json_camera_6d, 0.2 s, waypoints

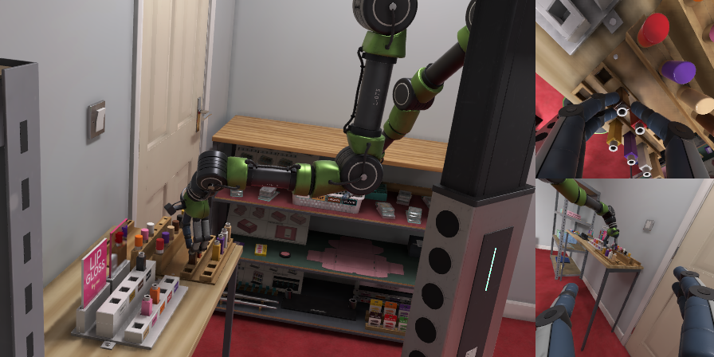R 211 11 1949, -77 11 -63, -52 -68 52, 126, tips 0 -75 146, 12 74 147, -12 74 147. L -190 171 1512, -10 94 32, -56 -32 76, 16, tips 0 17 145, 12 -16 147, -12 -16 147. Base. Camera 705, 10 -95 -31
{"right": {"position": [0.211, 0.011, 1.949], "rotation": [0.368, -0.729, -0.577, -0.523, -0.675, 0.520], "gripper": 0.126, "thumb": [0.000, -0.075, 0.146], "index": [0.012, 0.074, 0.147], "middle": [-0.012, 0.074, 0.147]}, "left": {"position": [-0.190, 0.171, 1.512], "rotation": [-0.821, 0.103, -0.562, -0.563, -0.316, 0.764], "gripper": 0.016, "thumb": [0.000, 0.017, 0.145], "index": [0.012, -0.016, 0.147], "middle": [-0.012, -0.016, 0.147]}, "base": [0.000, 0.000, 0.000]}

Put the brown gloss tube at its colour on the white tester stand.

{"right": {"position": [0.211, 0.011, 1.949], "rotation": [0.367, -0.729, -0.578, -0.529, -0.674, 0.515], "gripper": 0.126, "thumb": [0.000, -0.075, 0.146], "index": [0.012, 0.074, 0.147], "middle": [-0.012, 0.074, 0.147]}, "left": {"position": [-0.190, 0.171, 1.512], "rotation": [-0.821, 0.103, -0.562, -0.563, -0.316, 0.764], "gripper": 0.000, "thumb": [0.000, 0.014, 0.145], "index": [0.012, -0.013, 0.146], "middle": [-0.012, -0.013, 0.146]}, "base": [0.000, 0.000, 0.000]}
